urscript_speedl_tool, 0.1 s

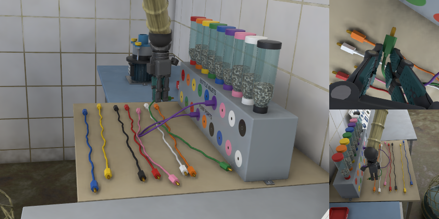R 6 430 1430, 4 100 2, 41 1 -91, 17. Base. Camera 503, 2 32 95, 100 -5 0

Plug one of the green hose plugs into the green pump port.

speedl(in_tool([0.081, -0.006, 0.043, -0.05, 0.06, 0.61]), a=5)
rq_move(235)
set_base([0.000, 0.000, 0.00])
